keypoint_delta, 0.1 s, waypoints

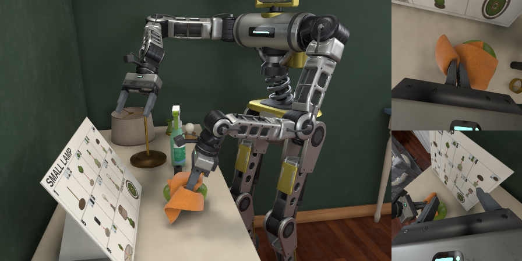R -198 283 960, -27 73 -62, -92 0 40, 88. L -29 480 840, -39 92 0, -2 -1 100, 5. Base. Camera 570, -1 34 94, 100 2 0

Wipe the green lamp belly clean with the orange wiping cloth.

R500500500 L474495501516507493516506502 B500500500
